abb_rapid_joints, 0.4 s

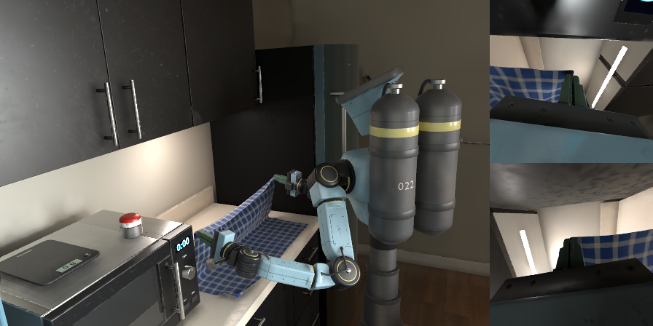R joints 55 -7 -82 87 -39 -55 -11, 486 236 1131, 83 54 14, 17 -1 -98, 2. L joints -41 5 92 108 -51 44 5, 39 686 1124, 84 50 19, -7 -25 97, 2. Torso joints 353. Camera -1141 861 1678, 93 -27 -26, -30 -95 -7
T_ROB_R: MoveAbsJ [55.0,-6.6,-81.8,87.4,-39.4,-54.7,-11.3], vmax, fine, tool0;
T_ROB_R: g_MoveTo 1.8;
T_ROB_L: MoveAbsJ [-40.5,4.9,91.9,108.4,-50.7,43.9,5.5], vmax, fine, tool0;
T_ROB_L: g_MoveTo 1.9;
Set_torso [352.7];

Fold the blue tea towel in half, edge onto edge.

T_ROB_R: MoveAbsJ [55.0,-6.6,-81.8,87.4,-39.4,-54.7,-11.4], vmax, fine, tool0;
T_ROB_R: g_MoveTo 0.0;
T_ROB_L: MoveAbsJ [-40.6,4.9,91.9,108.5,-50.7,43.9,5.5], vmax, fine, tool0;
T_ROB_L: g_MoveTo 0.2;
